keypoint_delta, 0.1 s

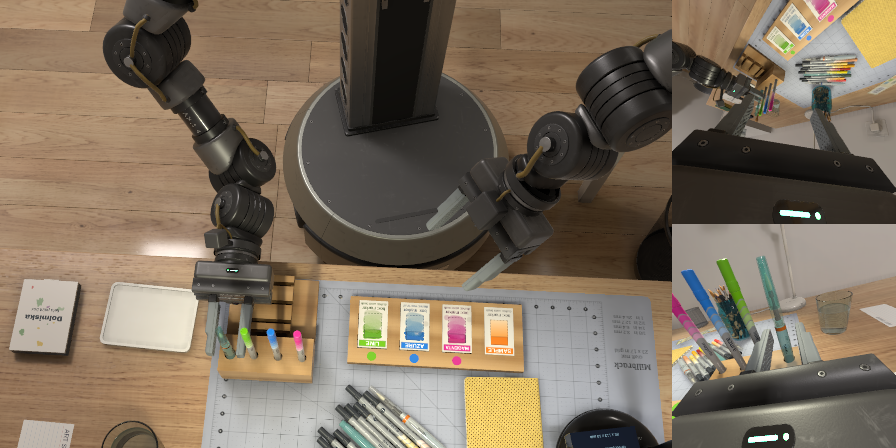R -163 1126 291, -7 1 -100, -100 0 7, 32. L 142 942 365, -51 82 -26, 45 0 -89, 79. Camera 1221, -1 92 39, 100 1 0

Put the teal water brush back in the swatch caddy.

R500500500 L500500500502500496498500504
